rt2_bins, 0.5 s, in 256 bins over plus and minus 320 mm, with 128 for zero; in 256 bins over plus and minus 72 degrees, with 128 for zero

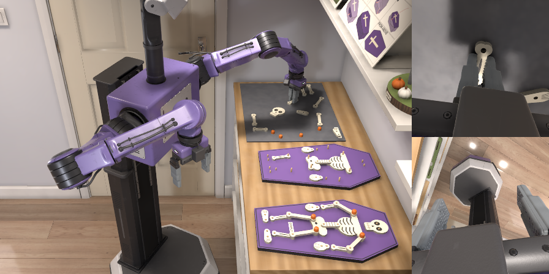R 343 -267 286, 0 0 -100, -38 -93 0, 94. L 336 695 21, 1 0 -100, 94 -34 0, 11. Base. Camera 866 -1117 1146, -39 71 -59, 88 48 -1

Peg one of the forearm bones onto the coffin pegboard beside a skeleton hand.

0 128 128 128 128 128 128 0 130 125 139 128 128 127 255 128 128 128
